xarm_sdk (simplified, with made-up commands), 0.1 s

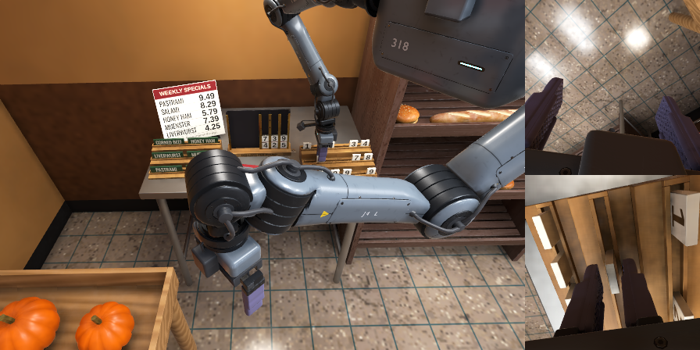R -99 -365 68, 0 0 -100, -61 -79 0, 22. L 568 -3 392, 0 0 -100, 0 -100 0, 94. Base. Camera 696 232 857, -47 -57 -68, -76 65 -2
right.set_servo_cartesian([-99.2, -364.5, 68.0, 180.0, 0.2, -37.7])
right.set_gripper_position(198)
left.set_servo_cartesian([568.3, -2.7, 391.5, 180.0, 0.0, 0.0])
left.set_gripper_position(850)
base.move(0.0, 0.0, 0.0)

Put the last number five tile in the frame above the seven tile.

right.set_servo_cartesian([-99.0, -364.6, 68.1, 179.9, 0.1, -37.7])
right.set_gripper_position(0)
left.set_servo_cartesian([568.3, -2.8, 391.5, 180.0, 0.0, 0.0])
base.move(-0.1, 0.1, 0.0)
